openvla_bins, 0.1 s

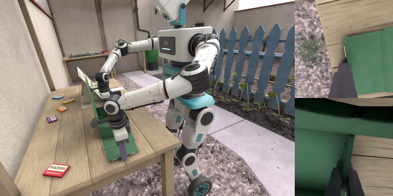R -262 107 1015, 7 91 40, -37 -35 86, 9. L -104 259 657, 8 91 41, -37 -35 86, 0. Base. Camera 510, -8 -91 -40

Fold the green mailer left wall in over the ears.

128 128 128 128 128 128 13 127 122 127 137 126 131 1 128 128 128
